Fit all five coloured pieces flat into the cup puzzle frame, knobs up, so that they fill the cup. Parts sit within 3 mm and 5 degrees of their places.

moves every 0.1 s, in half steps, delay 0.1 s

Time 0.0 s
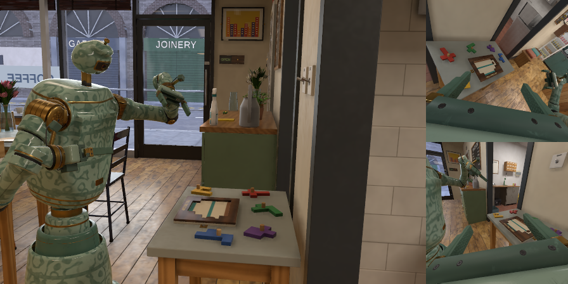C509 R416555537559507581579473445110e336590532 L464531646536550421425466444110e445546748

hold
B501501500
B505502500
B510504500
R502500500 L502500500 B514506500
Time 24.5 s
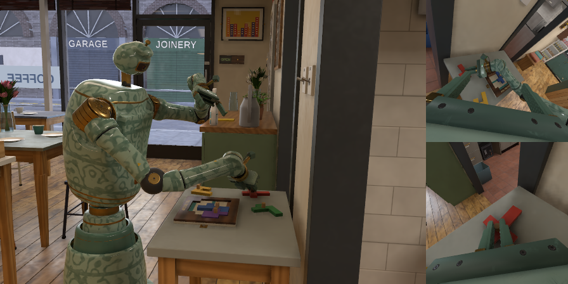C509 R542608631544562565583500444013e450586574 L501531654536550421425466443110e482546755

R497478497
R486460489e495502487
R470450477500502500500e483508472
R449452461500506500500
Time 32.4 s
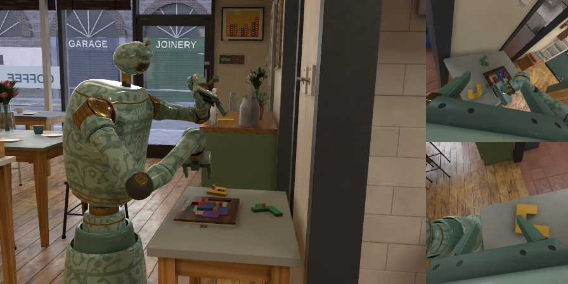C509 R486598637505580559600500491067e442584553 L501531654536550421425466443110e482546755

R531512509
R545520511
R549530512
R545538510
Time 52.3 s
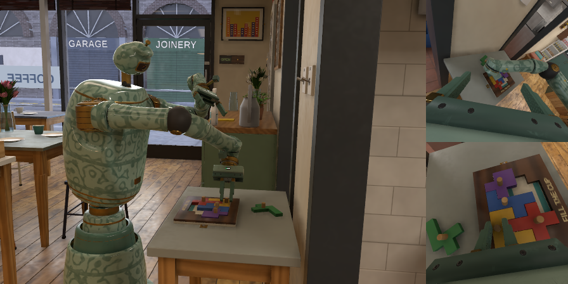C509 R513607585492579440401499512022e471533572 L501531654536550421425466443110e482546755

R500478500
R510460502500494498500
R522444501500488500540
R541444500500478500540
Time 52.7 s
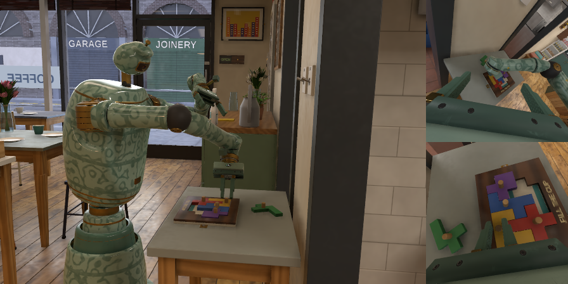C509 R515601586495580440400500509021e471527571 L501531654536550421425466443110e482546755

R559456500500470500540
R571472501498464500531
R576484500498464500500
R574494499498464498500
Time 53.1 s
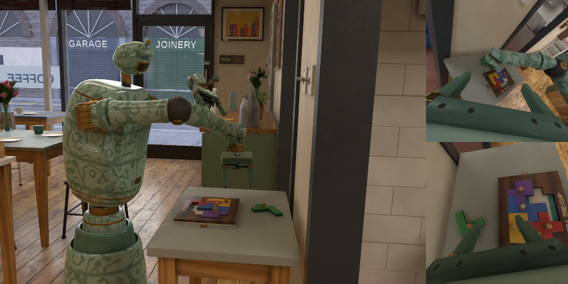C509 R528593586507579440401499487085e472525576 L501531654536550422425466443110e482546755

R572500499498464498500
R564508497498468498500
R552514497500474498500
R535518497500482498500
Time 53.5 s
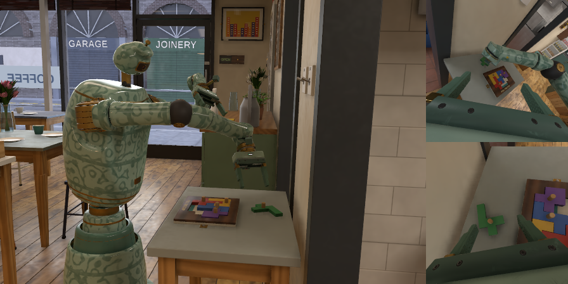C509 R542594585521579442406499465085e472529579 L501531654536550422425466443110e482546755

R517520495500490498500
R507514497
R503508497
hold
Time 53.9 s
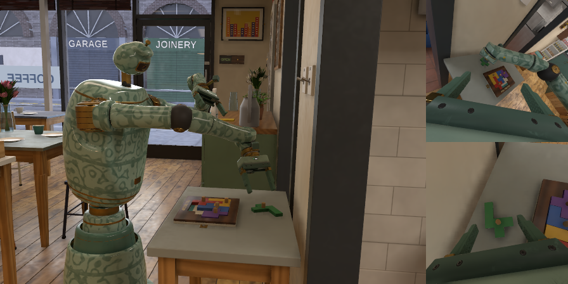C509 R546597585525579444409500459085e473532580 L501531654536550422425466443110e482546755

hold
hold
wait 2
R501508496500500500460
R502518492500500500460
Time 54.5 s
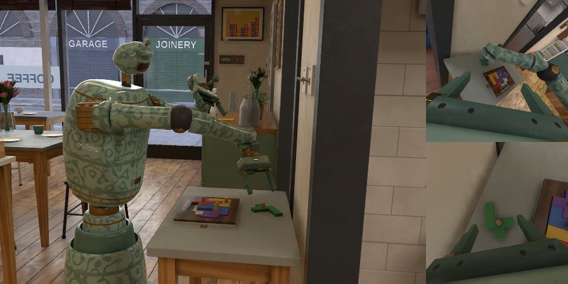C509 R546598584525579444409500459085e473532580 L501531654536550421425466443110e482546755

R505534487500500500468
R506544483
R506542483
R503532486
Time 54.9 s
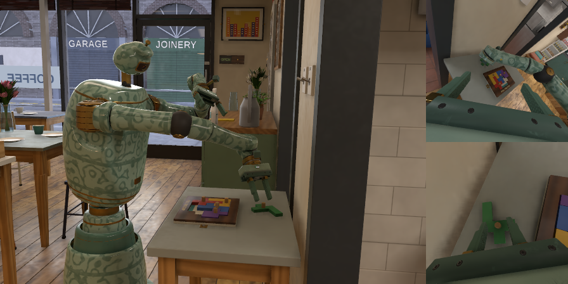C509 R547606581525579444409500459042e472539581 L501531654536550422425466443110e482546755

R501516494
hold
hold
R498500500500500500460
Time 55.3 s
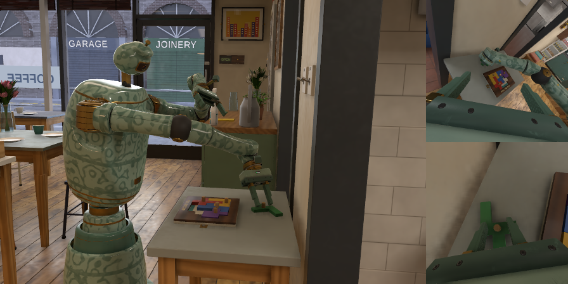C509 R547608580525579444409500459042e472540581 L501531654536550421425466443110e482546755

R498500500500500500460
R498500500500500500464
hold
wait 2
R498486500500498500500
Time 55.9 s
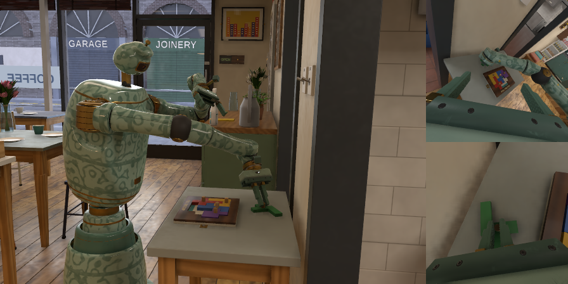C509 R547608580525579444409500459012e472540581 L501531654536550421425466443110e482546755

R498474500500496500500
R492462498500486500500
R484460497500476500500
R477466495500466500500
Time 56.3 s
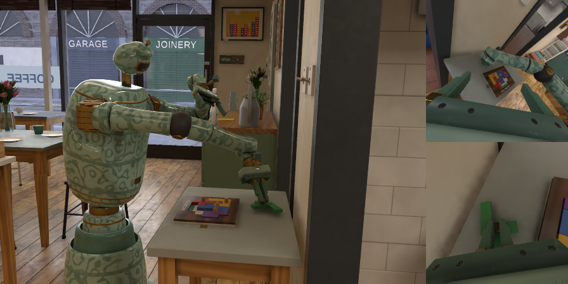C509 R547604580528579445411500455012e472536577 L501531654536550421425466444110e482546755

R473474494500462500500
R472480496500460500500
R474484497500460500500
R474486497500460500500
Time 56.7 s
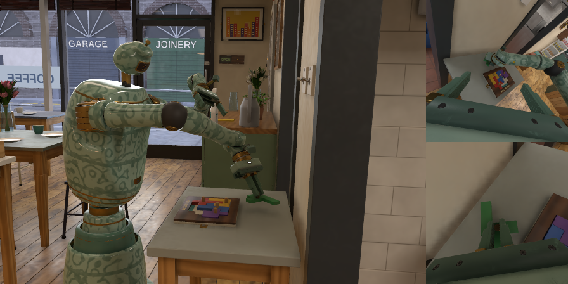C509 R541598579543579456428500431012e467526557 L501531654536550421425466444110e482546755

R472488496500460500500
R472490496500460500500
R472490496500460500500
R472492496500460500500
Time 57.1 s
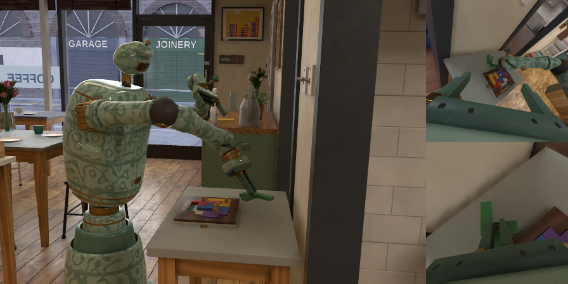C509 R535596578554579470451500413012e460523545 L501531654536550421425466444110e482546755

R472492496500460500500
R472492496500460500500
R472492496500460500500
R472494496500460500500
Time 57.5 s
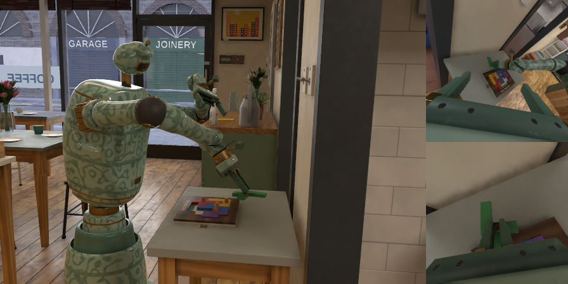C509 R530595578560579486478500402012e451523534 L501531654536550421425466444110e482546755

R472496496500460500500
R470496496500460500500
R470494496500460500500e456492466
R470494498500460500500e459490471
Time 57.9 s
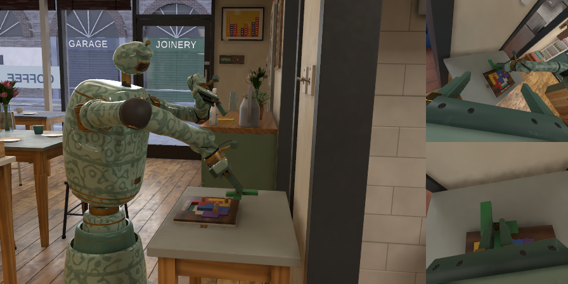C509 R524594577561579504507500400012e442523526 L501531654536550421425466444110e482546755

R470496498500460500500e462490476
R470498496500460500500
R470496496500460500500
R470496498500460500500
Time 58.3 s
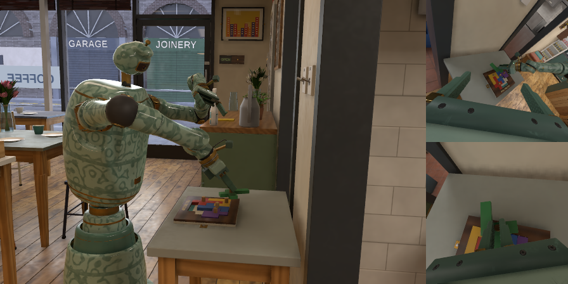C509 R518593576558579522535500406012e434521521 L501531654536550421425466444110e482546755

R470496498500460500500e467506481
R468498495500460500500e467514481
R468500495500460500500
R468498497500458500500
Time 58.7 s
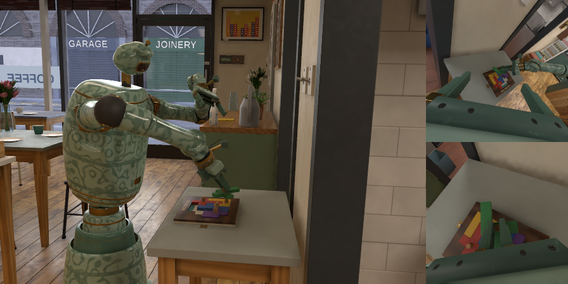C509 R512593575551579535557500418012e429522518 L501531654536550421425466443110e482546755

R468500497500458502500
R468502497500458500500
R468502495500458500500
R466502495500460500500
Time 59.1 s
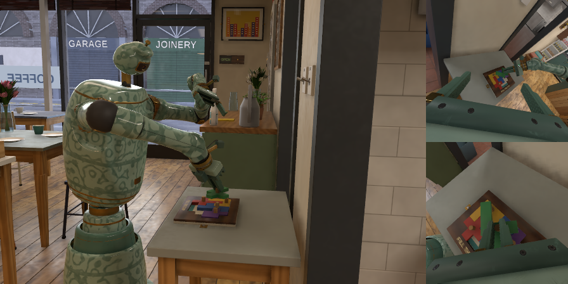C509 R505593575536579550581500441012e424526515 L501531654536550421425466443110e482546755

R466502495500460500500
R468504497498460500500
R468504495498458500500
R468508495500458500500
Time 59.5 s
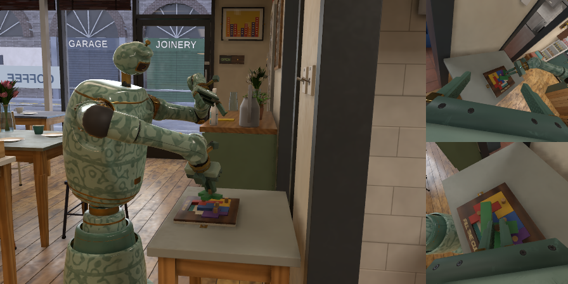C509 R498594574521579558594500466012e423528515 L501531654536550421425466443110e482546755

R466510495500460500500
R470516496500464500500
R476518497500472500500
R484524499500480500500
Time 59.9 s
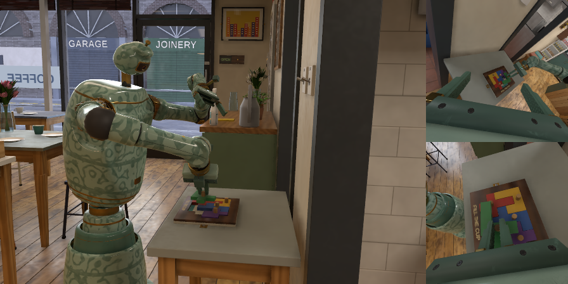C509 R493596572506579562600500491012e424530515 L501531654536550422425466443110e482546755

R492524498498490500500
R496518499
R498510500
R500502500500500500500
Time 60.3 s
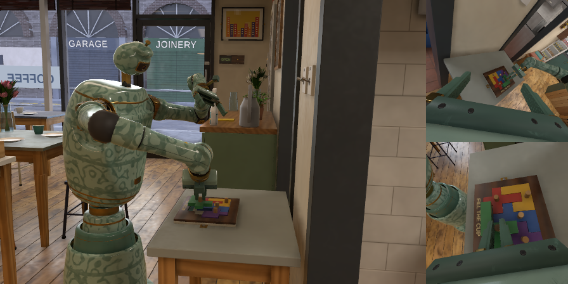C509 R490601572500579562600500500012e426532516 L501531654536550422425466443110e482546755

hold
R500498500
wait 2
R498500500
R498504502500500502500
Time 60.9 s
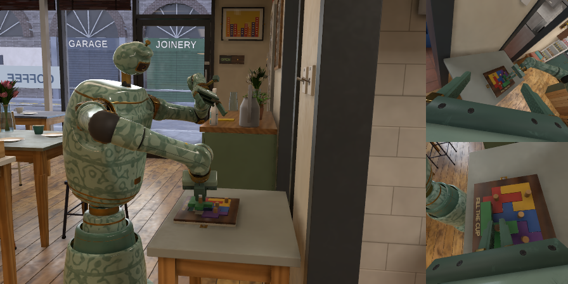C509 R491601572500579562600500500012e426532516 L501531654536550421425466443110e482546755

R498508502
R500510502
R500510500
R498508500e505498503
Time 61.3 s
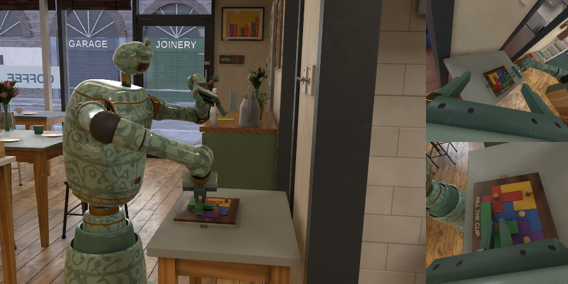C509 R490602572499579562600501500012e427532516 L501531654536550422425466443110e482546755

R498508502
R500508502
R500512500
R500510500
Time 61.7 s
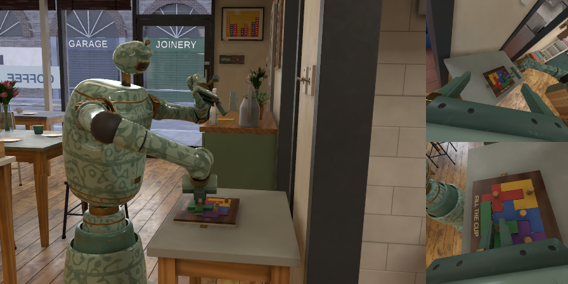C509 R490605572499579562600501500012e428533517 L501531654536550421425466443110e482546755

R498508500
R498504500
R500502500
hold
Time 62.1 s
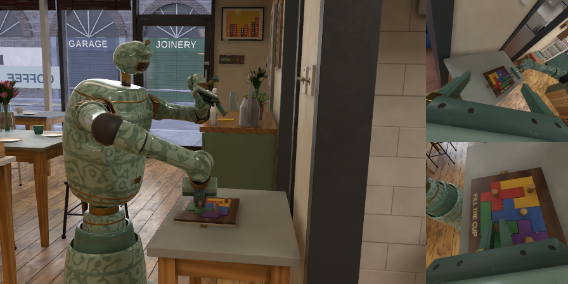C509 R490606572499579562600501500012e428533517 L501531654536550421425466443110e482546755

hold
R500502500500500500510
R500502500500500500509
R498500502
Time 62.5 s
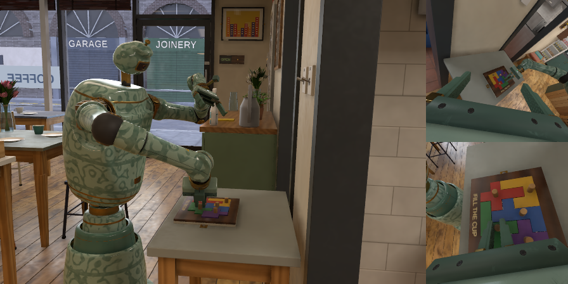C509 R490607572499579561600501500022e428534517 L501531654536550421425466443110e482546755

hold
R498492500
R500486500
R500470500
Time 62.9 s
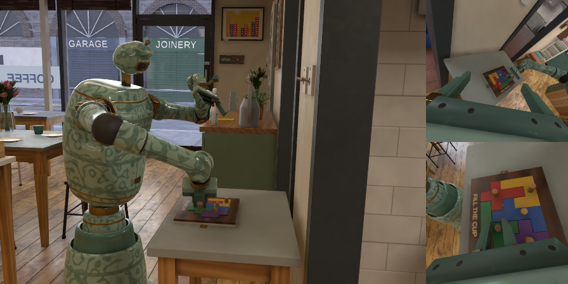C509 R490606572499579561600501500021e428533517 L501531654536550421425466443110e482546755

R498450498
R500430492500500498540
R499416484500500500540
R499410477500500500540
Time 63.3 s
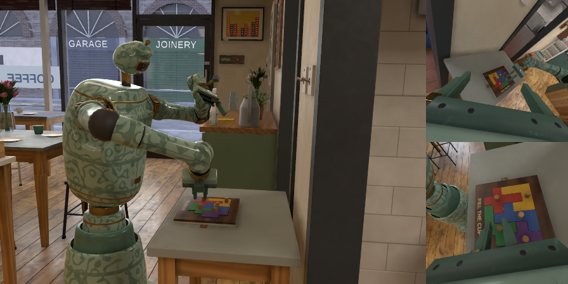C509 R490597572500579561600501500036e426530516 L501531654536550421425466443110e482546755

R498410473500500500524
R498422473e482468496
R497438477e490470500
R499456484e494480501
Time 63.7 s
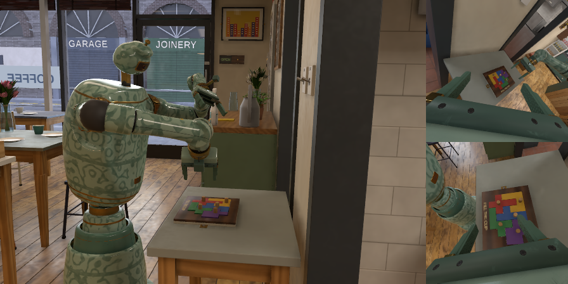C509 R490578566500579561600500499085e420522515 L501531654536550421425466443110e482546755

R499470487
R498484491
R501490496
hold
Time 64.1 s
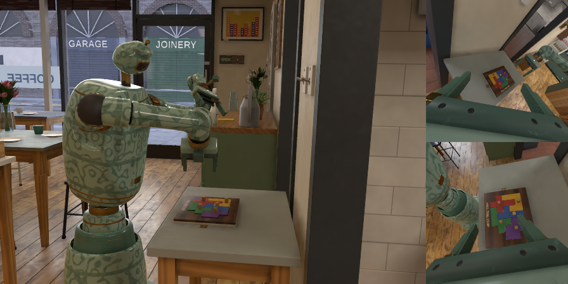C509 R490572563500579561600501500085e420520515 L501531654536550421425466443110e482546755

R498498500500500498500
R498500500
hold
hold
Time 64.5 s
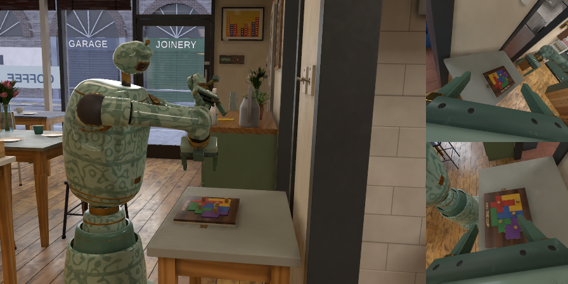C509 R490572563500579562600500500085e419520514 L501531654536550421425466443110e482546755

hold
hold
hold
hold
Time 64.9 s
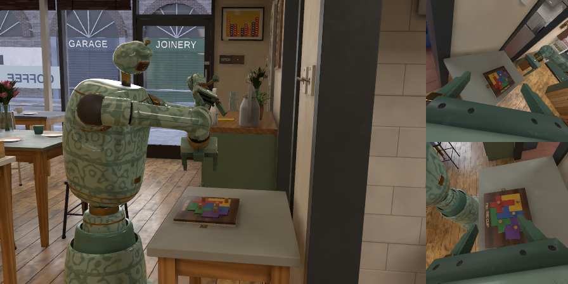C509 R490572563500579562600500500085e419520514 L501531654536550421425466443110e482546755

hold
hold
hold
hold
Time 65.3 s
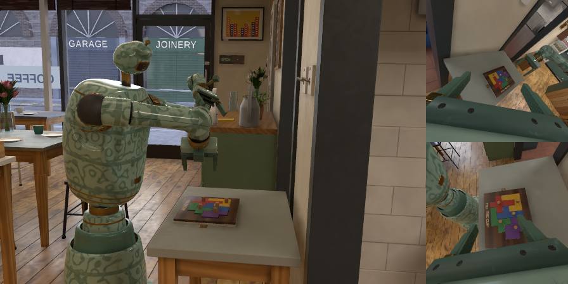C509 R490572563500579562600500500085e419520514 L501531654536550421425466443110e482546755

done
